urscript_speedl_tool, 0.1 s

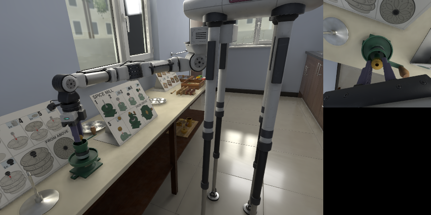R -359 355 640, 0 100 0, -8 0 100, 27. Base. Camera 515, -2 36 93, 100 6 0

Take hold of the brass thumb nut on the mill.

speedl(in_tool([0.001, 0.000, 0.000, -0.04, -0.07, 2.04]), a=5)
rq_move(255)
set_base([0.000, 0.000, 0.00])
